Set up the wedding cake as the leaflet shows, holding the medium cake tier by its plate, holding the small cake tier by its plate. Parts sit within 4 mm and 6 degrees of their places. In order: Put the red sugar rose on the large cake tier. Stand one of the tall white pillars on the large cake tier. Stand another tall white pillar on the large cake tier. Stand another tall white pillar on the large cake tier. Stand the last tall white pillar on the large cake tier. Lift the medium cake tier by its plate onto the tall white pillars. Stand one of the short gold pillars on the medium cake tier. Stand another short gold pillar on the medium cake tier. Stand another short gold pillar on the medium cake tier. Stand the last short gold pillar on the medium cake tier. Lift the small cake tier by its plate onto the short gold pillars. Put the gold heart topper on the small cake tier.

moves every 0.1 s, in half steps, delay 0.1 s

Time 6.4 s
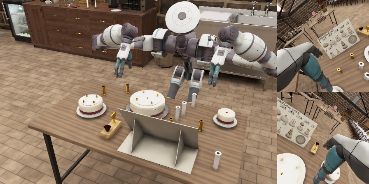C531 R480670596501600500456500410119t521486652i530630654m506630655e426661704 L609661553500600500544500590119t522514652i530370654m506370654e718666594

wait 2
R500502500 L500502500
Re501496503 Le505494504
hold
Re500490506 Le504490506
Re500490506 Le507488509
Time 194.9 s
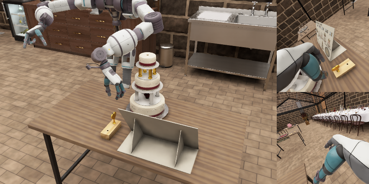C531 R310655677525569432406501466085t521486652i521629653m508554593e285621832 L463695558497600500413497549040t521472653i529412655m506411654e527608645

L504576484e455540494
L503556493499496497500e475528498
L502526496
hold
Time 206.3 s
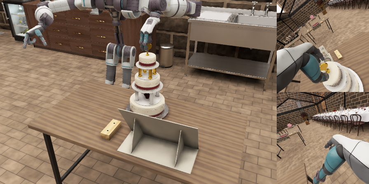C531 R310655677525569432406501466085t521486652i521629653m508554593e285621832 L514630600500600500541500591059t522482653i530402655m506402654e602598705

Lt500511500i500490500m500490500
Lt500506500
Lt500503500
hold
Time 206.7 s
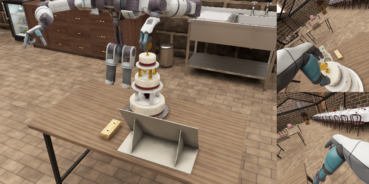C531 R310655677525569432406501466085t521486652i521629653m508554593e285621832 L514630600500600500541500591085t522495653i530390655m506390654e602598705

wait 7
L500498500
L500486500
L502472501
L504460502
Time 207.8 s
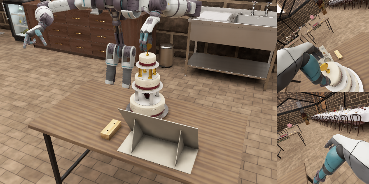C531 R310655677525569432406501466085t521486652i521629653m508554593e285621832 L514628600500600500541500591086t521496653i530389655m506389654e602598705

L511452500
L538444498
L569446496
L595464496
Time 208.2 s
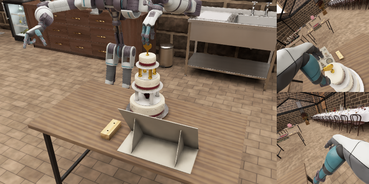C531 R310655677525569432406501466085t521486652i521629653m508554593e285621832 L519618599500600500541500591086t522496653i530389655m506389654e602597705

L609484498
L616496498
L616500498e519520543
L614502496
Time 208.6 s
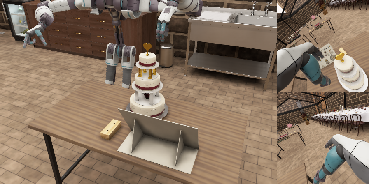C531 R310655677525569432406501466085t521486652i521629653m508554593e285621832 L542614599500600500541500591086t522496653i530389655m506389654e606599713

L613502495
L614504496
L614502497
L609502498
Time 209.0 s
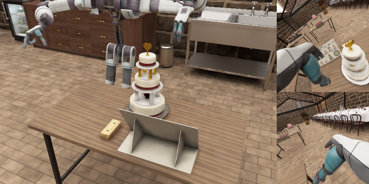C531 R310655677525569432406501466085t521486652i521629653m508554593e285621832 L565615598499600500541500591086t522496653i530389655m506389654e608602720

L600502498e504510512
L579502498
L555502499
L527500498
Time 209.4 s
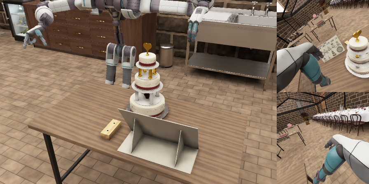C531 R310655677525569432406501466085t521486652i521629653m508554593e285621832 L583615598499600500541500591086t521496653i530389655m506389654e609604723

hold
hold
hold
L500500500
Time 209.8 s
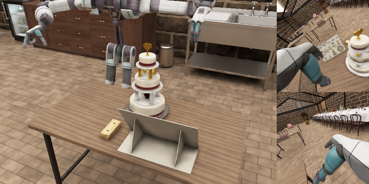C531 R310655677525569432406501466085t521486652i521629653m508554593e285621832 L586615597500600500541500591086t522496653i530389655m506389654e609603723

hold
hold
hold
hold
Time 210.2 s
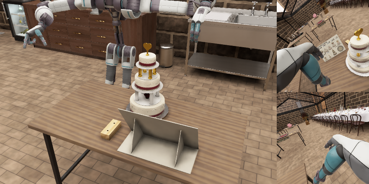C531 R310655677525569432406501466085t521486652i521629653m508554593e285621832 L587615597500600500541500591086t522496653i530389655m506389654e609603723

hold
hold
hold
hold
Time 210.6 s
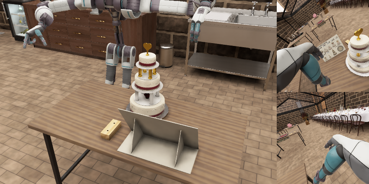C531 R310655677525569432406501466085t521486652i521629653m508554593e285621832 L587615597500600500541500591086t522496653i530389655m506389654e609603723

done
